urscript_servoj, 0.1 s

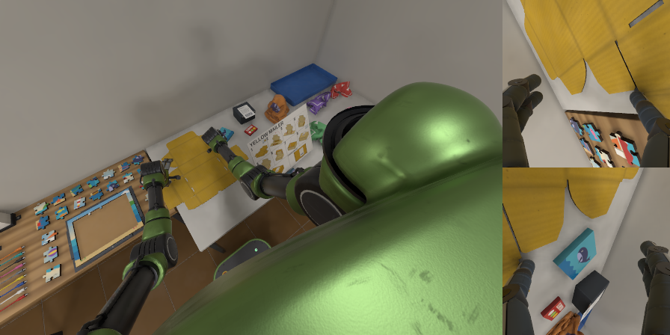R joints -2 27 59 -22 -78 5, 747 -281 68, 75 -26 -61, 66 25 70, 126, tips 0 -75 145, 12 74 147, -12 73 147. L joints -15 27 61 -9 -79 -19, 720 54 61, 66 -29 -69, -51 51 -70, 110, tips 0 65 146, 12 -63 147, -12 -63 147. Torso joints 673. Base. Camera 89 -40 882, 40 -30 -86, -59 -80 0
servoj([-0.0289, 0.4776, 1.0213, -0.3793, -1.3664, 0.0869]) # right
rq_move(0) # right
set_thumb([0.000, -0.075, 0.145]) # right
set_index([0.012, 0.074, 0.147]) # right
set_middle([-0.012, 0.073, 0.147]) # right
servoj([-0.2571, 0.4663, 1.0685, -0.1512, -1.3848, -0.3314]) # left
rq_move(32) # left
set_thumb([0.000, 0.065, 0.146]) # left
set_index([0.012, -0.063, 0.147]) # left
set_middle([-0.012, -0.063, 0.147]) # left
set_torso([0.673])
set_base([0.000, 0.000, 0.0000])

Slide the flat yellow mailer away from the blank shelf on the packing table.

servoj([-0.0376, 0.4488, 1.0628, -0.3780, -1.3817, 0.0908]) # right
set_thumb([0.000, -0.077, 0.145]) # right
servoj([-0.2607, 0.3920, 1.1786, -0.1460, -1.4219, -0.3330]) # left
rq_move(27) # left
set_thumb([0.000, 0.067, 0.145]) # left
set_base([0.000, 0.000, 0.0001])
